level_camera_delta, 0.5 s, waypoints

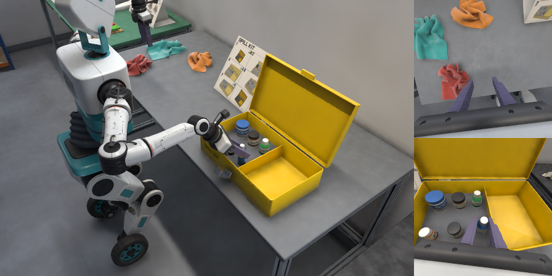R 137 898 960, 67 70 23, 33 0 -94, 28. L -316 765 1656, 7 100 5, 55 0 -83, 56. Base. Camera 994, -1 65 76, 100 1 0

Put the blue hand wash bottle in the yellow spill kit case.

R501504501500500500494 L500500500501500500500 B500500500
